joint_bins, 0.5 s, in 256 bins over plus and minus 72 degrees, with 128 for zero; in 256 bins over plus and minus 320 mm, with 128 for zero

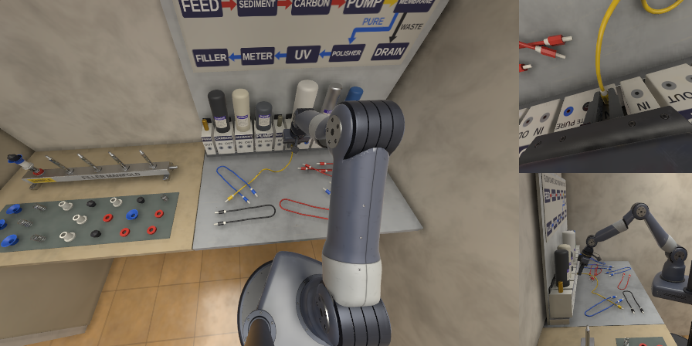R joints -26 49 69 1 42 -2, 612 274 81, 30 16 -94, -47 88 0, 13. Torso joints 503. Base. Head 23 54. Camera 9 183 678, 54 23 -81, 39 -92 0

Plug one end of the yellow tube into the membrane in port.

128 128 129 129 127 128 61 128 128 128 128 128 128
